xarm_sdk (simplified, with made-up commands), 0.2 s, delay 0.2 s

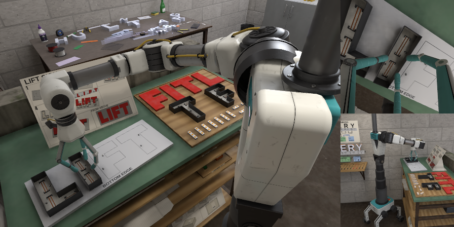R 560 -83 916, 0 0 -100, -54 -84 0, 50, tips 0 -32 199, 27 16 199, -27 16 199. Base. Camera 98 352 1549, 23 -76 -60, -96 -27 -3
arm.set_servo_cartesian([559.9, -83.3, 916.2, 179.8, 0.1, -32.4])
arm.set_gripper_position(244)
arm.move_thumb(0.0, -31.6, 199.5)
arm.move_index(26.7, 16.5, 199.0)
arm.move_middle(-27.1, 16.1, 199.1)
base.move(0.0, 0.0, 0.0)

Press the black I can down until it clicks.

arm.set_servo_cartesian([559.5, -83.6, 900.6, 179.9, 0.1, -32.4])
arm.set_gripper_position(243)
arm.move_thumb(0.0, -30.6, 199.4)
arm.move_index(27.8, 15.5, 199.7)
arm.move_middle(-27.9, 15.4, 199.5)
base.move(0.0, -0.1, 0.0)
